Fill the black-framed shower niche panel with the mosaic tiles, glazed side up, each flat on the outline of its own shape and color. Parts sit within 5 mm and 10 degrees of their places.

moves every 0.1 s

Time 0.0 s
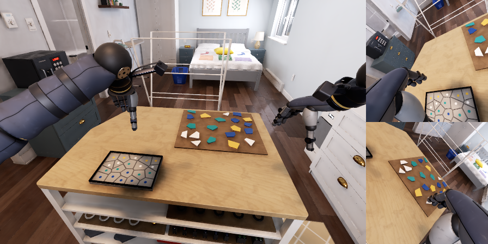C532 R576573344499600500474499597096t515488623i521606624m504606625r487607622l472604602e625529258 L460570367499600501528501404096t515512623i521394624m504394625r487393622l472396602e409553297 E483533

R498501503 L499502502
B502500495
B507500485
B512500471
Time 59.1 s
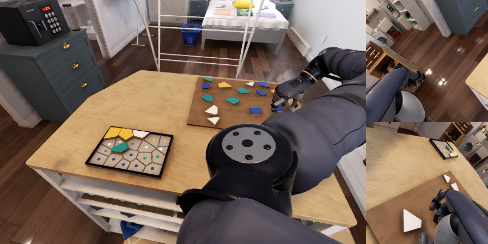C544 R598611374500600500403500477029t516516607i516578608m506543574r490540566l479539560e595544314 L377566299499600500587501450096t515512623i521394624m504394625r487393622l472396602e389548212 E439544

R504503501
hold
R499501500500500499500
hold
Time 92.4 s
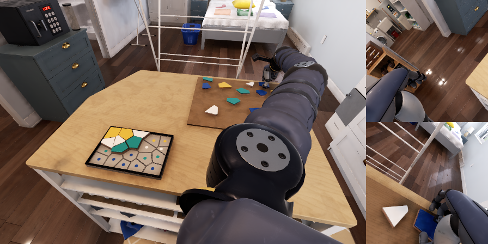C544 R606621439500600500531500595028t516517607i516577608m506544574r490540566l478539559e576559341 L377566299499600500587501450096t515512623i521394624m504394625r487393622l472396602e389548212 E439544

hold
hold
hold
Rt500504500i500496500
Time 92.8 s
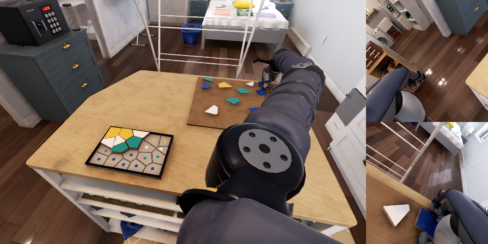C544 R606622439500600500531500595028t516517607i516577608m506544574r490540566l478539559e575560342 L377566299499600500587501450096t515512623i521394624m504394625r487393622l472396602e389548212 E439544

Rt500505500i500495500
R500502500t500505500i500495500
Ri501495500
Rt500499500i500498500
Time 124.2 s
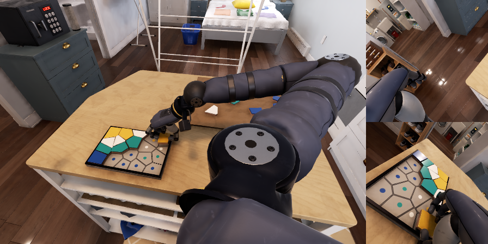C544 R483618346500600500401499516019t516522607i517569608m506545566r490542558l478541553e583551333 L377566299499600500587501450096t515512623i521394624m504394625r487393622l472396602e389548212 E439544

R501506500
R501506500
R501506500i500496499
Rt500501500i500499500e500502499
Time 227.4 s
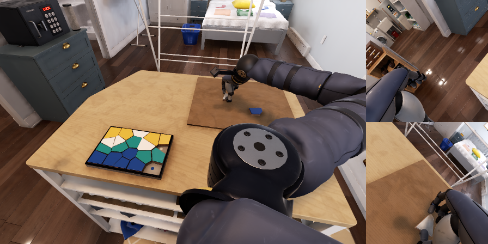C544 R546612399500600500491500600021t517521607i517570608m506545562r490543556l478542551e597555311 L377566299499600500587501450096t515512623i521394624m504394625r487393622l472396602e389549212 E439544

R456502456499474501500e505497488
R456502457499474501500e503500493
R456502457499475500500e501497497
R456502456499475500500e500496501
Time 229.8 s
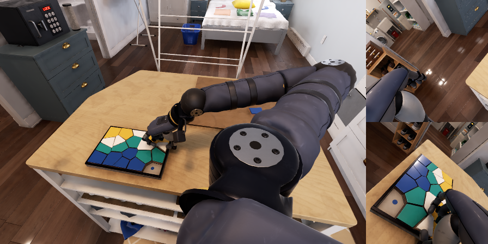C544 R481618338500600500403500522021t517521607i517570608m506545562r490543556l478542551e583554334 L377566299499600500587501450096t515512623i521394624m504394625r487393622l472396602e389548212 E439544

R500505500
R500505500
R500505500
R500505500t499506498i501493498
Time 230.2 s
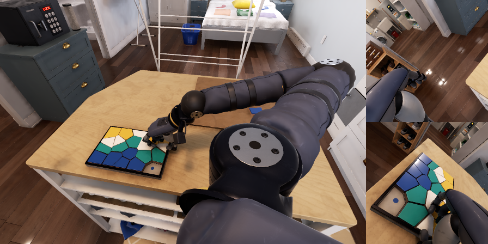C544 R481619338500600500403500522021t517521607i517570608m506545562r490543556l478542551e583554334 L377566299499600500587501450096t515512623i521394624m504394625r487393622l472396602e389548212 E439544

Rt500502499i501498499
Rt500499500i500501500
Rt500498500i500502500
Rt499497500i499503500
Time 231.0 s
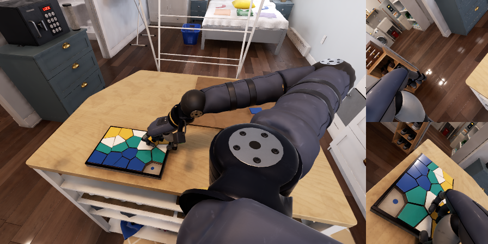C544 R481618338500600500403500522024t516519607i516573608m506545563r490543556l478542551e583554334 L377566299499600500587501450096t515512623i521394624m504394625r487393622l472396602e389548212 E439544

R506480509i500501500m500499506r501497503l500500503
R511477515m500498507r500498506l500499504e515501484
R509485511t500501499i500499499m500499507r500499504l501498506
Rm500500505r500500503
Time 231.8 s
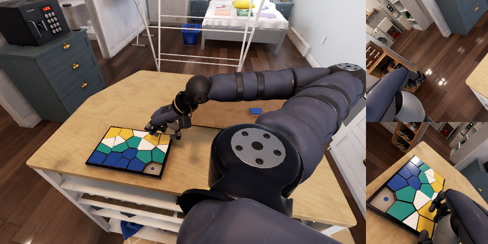C544 R485610342500600500403500522023t517520606i516574607m506544574r490540564l478540559e587554329 L377567299499600500587501450096t515512623i521394624m504394625r487393622l472396602e389549212 E439544

R501501503500501500500t500497500i500503500r500500502
R503501508500503500500r500500502
R507501517501506500500
R511501527501510500500
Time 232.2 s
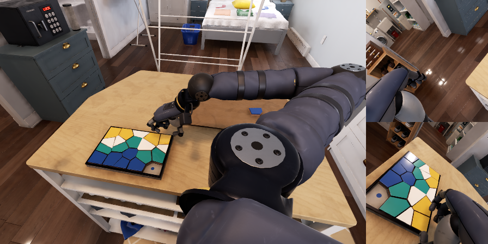C544 R487610348500600500404500529027t517518606i516576607m506544574r490540566l479539560e588554328 L377567299499600500587501450096t515512623i521394624m504394625r487393622l472396602e389549212 E439544

R517501538500513500500e506501491
R523500547500517500500e509503489
R529500552500519500500e509503488
R534501551500519500500
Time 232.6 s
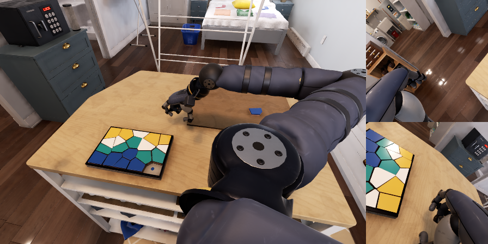C544 R498610368500600500415500552027t517518606i516576607m506544574r490540566l479539560e591555324 L377567299499600500587501450096t515512623i521394624m504394625r487393622l472396602e389549212 E439544

R538501547500519500500
R542500544501520500500e509500486
R546500539501520500500e508501485
R550500534501520500500e510498482
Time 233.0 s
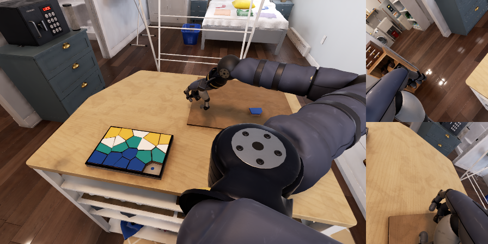C544 R517609386499600500433500575027t517518606i516576607m506544574r490540566l479539560e594554318 L377566299499600500587501450096t515512623i521394624m504394625r487393622l472396602e389548212 E439544

R554500527500519500500e511499479
R557500521500519499500e511500478
R559501514500519499500
R560501507501520500500
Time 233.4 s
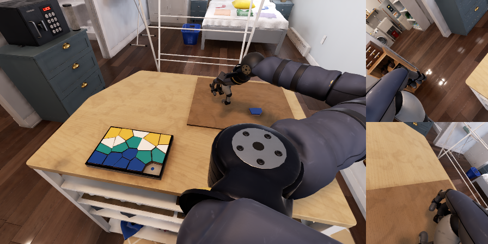C544 R542610393499600500457500590027t517518606i516576607m506544574r490540566l479539560e599554309 L377567299499600500587501450096t515512623i521394624m504394625r487393622l472396602e389549212 E439544

R561501500501520500500
R560501495500519499500e510496467
R558501491500519499500e508497468
R556502489500518499500e507497468
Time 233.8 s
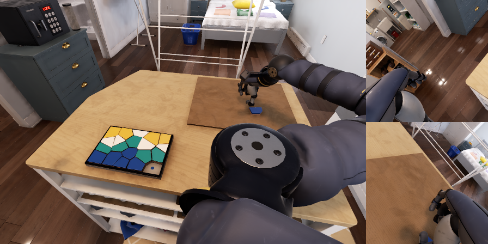C544 R568609391500600500485500599027t517518606i516576607m506544574r490540566l479539560e603553295 L377566299499600500587501450096t515512623i521394624m504394625r487393622l472396602e389548212 E439544

R545503489500514500500e502474478
R528504491500510500500e494443494
R517503494500507499500e487434505
R513502495500505499500e483444510
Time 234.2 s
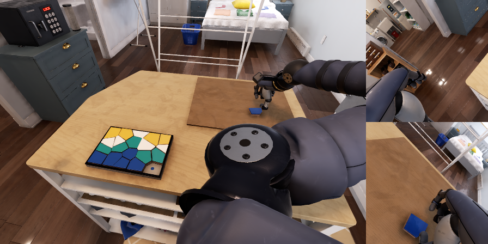C544 R580610387500600500499500600027t517518606i516576607m506544574r490540566l479539560e601535291 L377566299499600500587501450096t515512623i521394624m504394625r487393622l472396602e389548212 E439544

R512503496500504500500e487463505
R510504497500503500500e493482502
R506504498e498494499
Re500498497
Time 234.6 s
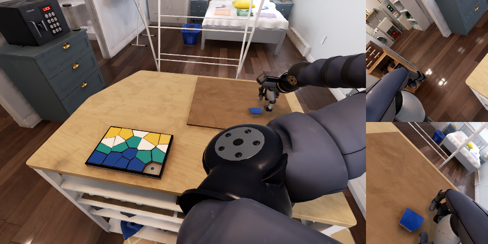C544 R584611386500600500503500600027t517518606i516576607m506544574r490540566l479539560e597526293 L377566299499600500587501450096t515512623i521394624m504394625r487393622l472396602e389549212 E439544

hold
hold
hold
R491512502
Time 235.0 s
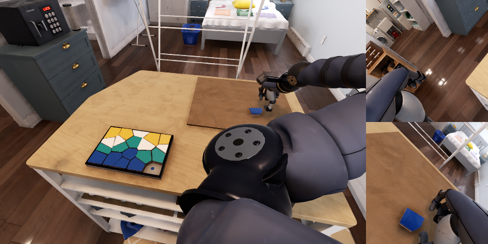C544 R583611386500600500503500600027t517518606i516576607m506544574r490540566l479539560e597526293 L377566299499600500587501450096t515512623i521394624m504394625r487393622l472396602e389549212 E439544

R482522503
R485524503
R495519502
R500514499
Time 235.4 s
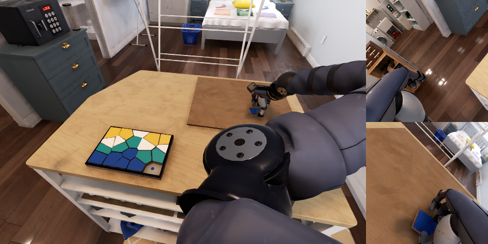C544 R579620387500600500503500600027t517518606i516576607m506544574r490540566l479539560e598530298 L377566299499600500587501450096t515512623i521394624m504394625r487393622l472396602e389549212 E439544

R500509499
R500505499
hold
hold
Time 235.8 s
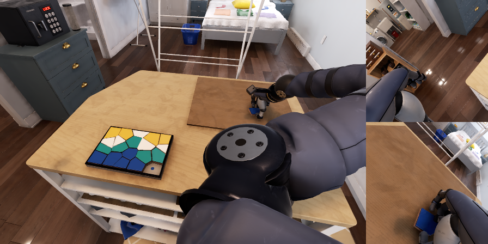C544 R579622387500600500503500600027t517518606i516576607m506544574r490540566l479539560e598531298 L377566299499600500587501450096t515512623i521394624m504394625r487393622l472396602e389549212 E439544

Rt500504500i500496500
Rt500505500i500495500
Ri500495500
Ri500495500
Rt500498500i500499500
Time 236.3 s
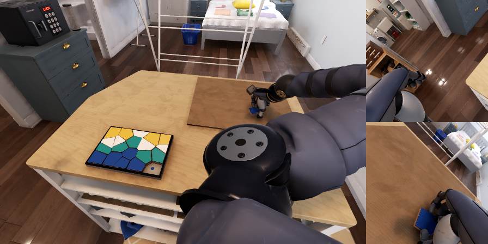C544 R579622387500600500503500600021t517521607i517571608m506544574r490540566l479539560e598531298 L377566299499600500587501450096t515512623i521394624m504394625r487393622l472396602e389549212 E439544

Rt500501499i501497499m500500499r500500499l500500499
Rt500502499m500500497r500500497l500500497
Rt500504499i500496499
Rt500504499i500495499m500500497r500500497l501500497
Rt500505499i501494498m500500497r500500497l501501498
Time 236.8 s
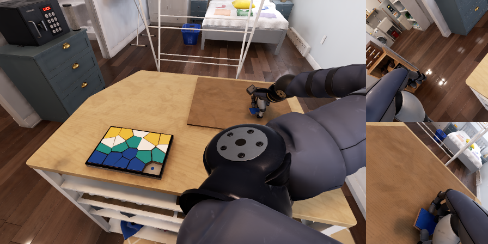C544 R579622387500600500503500600021t517521606i517571608m506544571r490540563l479539557e598531298 L377566299499600500587501450096t515512623i521394624m504394625r487393622l472396602e389549212 E439544

Ri501493498m500500497l501501498
R500501500t500506498m500500497r500501497l500500498
R500495500t500507498i501492497m500500497l500500498
R499488500
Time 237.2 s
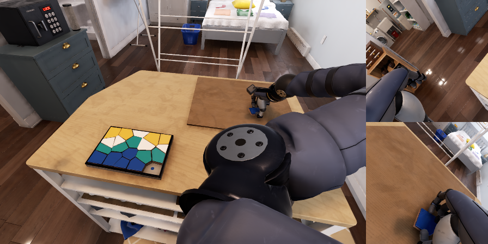C544 R579621387500600500503500600021t517521607i517571608m506544567r490540559l479540554e598530298 L377566299499600500587501450096t515512623i521394624m504394625r487393622l472396602e389549212 E439544

R494485500500497500500i501491497m500500497r500501498l500501498
R487486501500492500500
R476489502500485501500
R464492503500478501500m500501499r499501498l500501499e499501504
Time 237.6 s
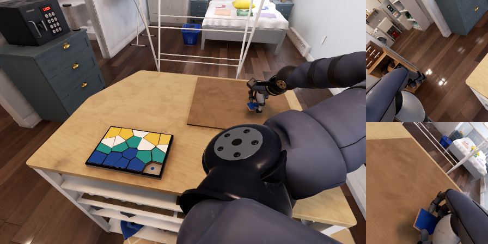C544 R573614387500600500491500600021t517521607i517571608m506544564r490541558l479541552e596525299 L377566299499600500587501450096t515512623i521394624m504394625r487393622l472396602e389549212 E439544

R451495502500471500500e505518505
R443498500500465500500
R440499497500462500500
R439500493500462500500
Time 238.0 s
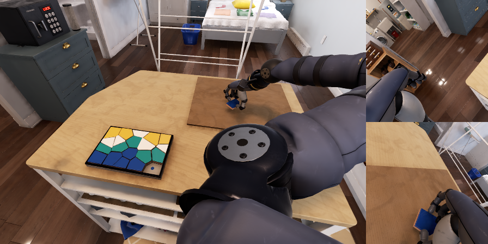C544 R550612388500600500445500584021t517521607i517571608m506545563r490542556l478542551e598536303 L377566299499600500587501450096t515512623i521394624m504394625r487393622l472396602e389548212 E439544

R440501489500462500500
R441501485500462501500
R443501480500462501500
R445501475500462500500
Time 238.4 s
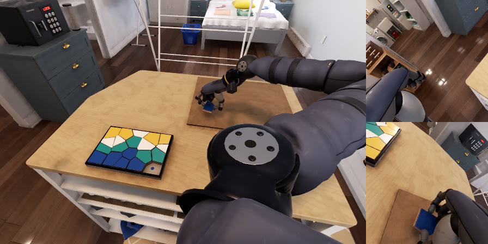C544 R524612382500600500409500541021t517521607i517571608m506545563r490542556l478542551e596547315 L377566299499600500587501450096t515512623i521394624m504394625r487393622l472396602e389548212 E439544

R448501469500462500500
R451501465500462500500
R455500461500463501500
R458501456500463501500
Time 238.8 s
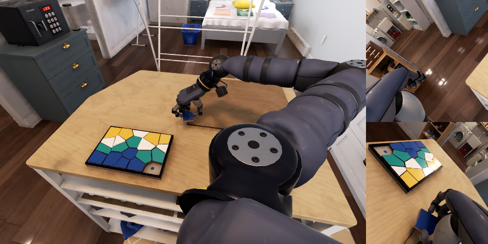C544 R503612368500600501401500485021t517521607i517571608m506545563r490542556l478542551e588551328 L377566299499600500587501450096t515512623i521394624m504394625r487393622l472396602e389548212 E439544

R462501452499462500500
R466501450499462500500
R470501448499463500500
R474501446500463500500
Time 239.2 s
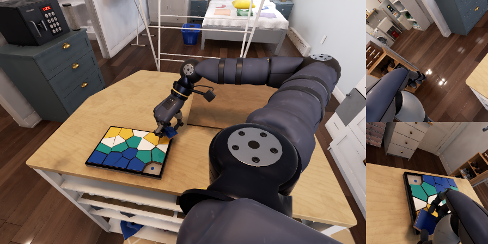C544 R487612346500600500425500434021t517521607i517571608m506545563r490542556l478542551e577553340 L377566299499600500587501450096t515512623i521394624m504394625r487393622l472396602e389548212 E439544

R478502446500464500500
R482503449500467500500
R487503458499473500500
R491503468499480500500
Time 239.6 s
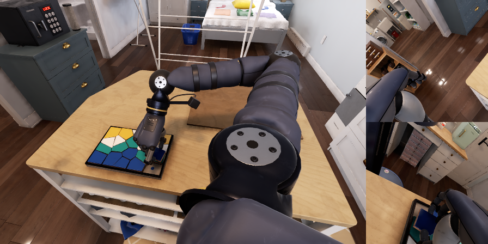C544 R479613325500600501465501406021t517521607i517571608m506545563r490542556l478542551e562556351 L377566299499600500587501450096t515512623i521394624m504394625r487393622l472396602e389548212 E439544

R495504480499487500500
R498505489500494500500
R500507496500498500500
R500508499
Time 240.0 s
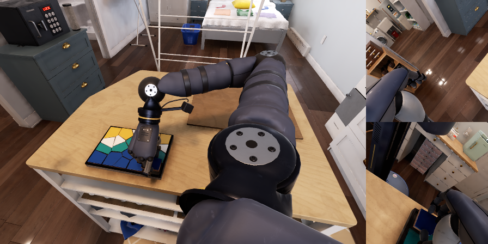C544 R477615319500600501477501403021t517521607i517571608m506545563r490542556l478542551e556557354 L377566299499600500587501450096t515512623i521394624m504394625r487393622l472396602e389548212 E439544

hold
hold
hold
R500502500
R500504499
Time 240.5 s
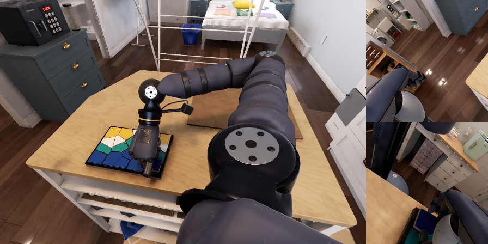C544 R477616320500600500477500403021t517521607i517571608m506545563r490542556l478542551e556557354 L377566299499600500587501450096t515512623i521394624m504394625r487393622l472396602e389548212 E439544

R500505499500501500500
R500506500
R500506500
R500505500
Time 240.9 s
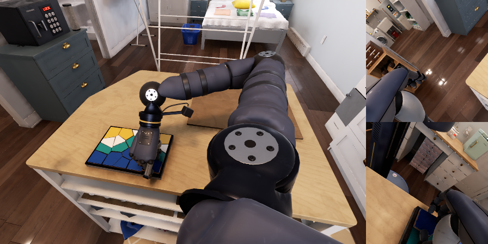C544 R477618319500600500476500403021t517521607i517571608m506545563r490542556l478542551e556557354 L377566299499600500587501450096t515512623i521394624m504394625r487393622l472396602e389548212 E439544

R500505500
R500505500t500506498i501494498r500501500
Rt500502499i500498499
Rt500499500i500501500r500499500
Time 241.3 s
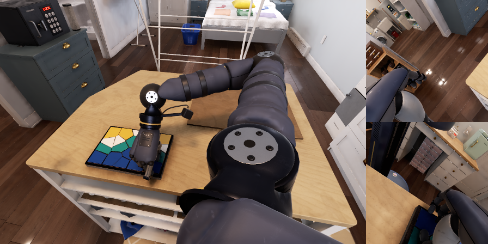C544 R477619319500600500476500403021t517521607i517571608m506545563r490543556l478542551e555558354 L377566299499600500587501450096t515512623i521394624m504394625r487393622l472396602e389548212 E439544

Rt500497500i500502500r500499500
Ri500503500
Rt500499500m500499504r500499502l500499502
R500500500m500499507r500499506l500499503
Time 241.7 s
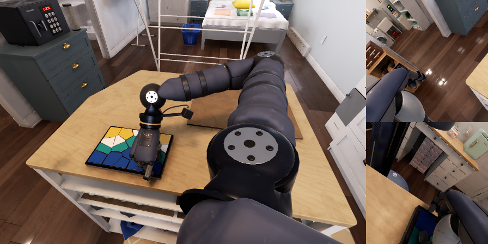C544 R477619319500600500476500403025t517519607i517574608m506545564r490541557l478541552e555558354 L377566299499600500587501450096t515512623i521394624m504394625r487393622l472396602e389548212 E439544

R500495500m500498507l500499503
R499487500m500500506l501498504
R491480504m500500504r500500502
R484478508r500500502l501499504
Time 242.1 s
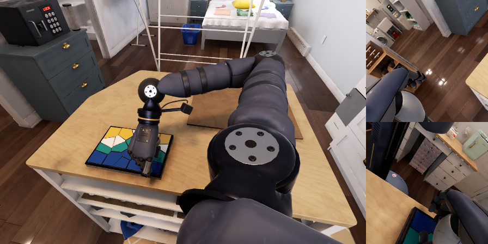C544 R476614320500600500476500403024t517519607i517574608m506544573r490540563l479539557e555557355 L377566299499600500587501450096t515512623i521394624m504394625r487393622l472396602e389548212 E439544

R487486506r500500502l500500502
R495496502m500500501r500500502l500500502
Rr500500502
hold
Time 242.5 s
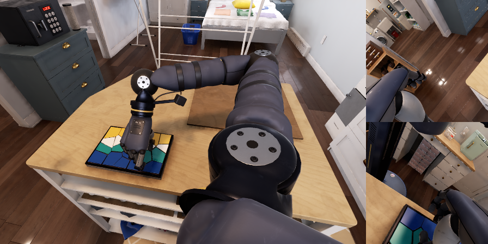C544 R473610322500600500476500403024t517519607i517574608m506543574r490540565l478539559e552557356 L377566299499600500587501450096t515512623i521394624m504394625r487393622l472396602e389548212 E439544

R499499500t499496500i499504500
R496493503t498492505i498508505
R491484507
R484469513e486493505 Le501496501
